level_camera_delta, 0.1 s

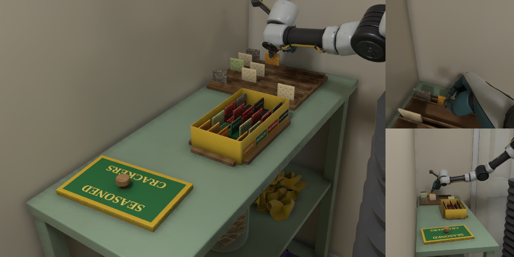R 231 527 1362, -30 90 33, 67 -5 74, 0, tips 15 38 124, 16 54 125, 6 44 72, -9 40 64, -21 39 58. Base. Camera 589, -3 50 86, 100 5 0

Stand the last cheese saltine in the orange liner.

R500494500t502510497i502491496m500500497r500500497l500500499 B500500500
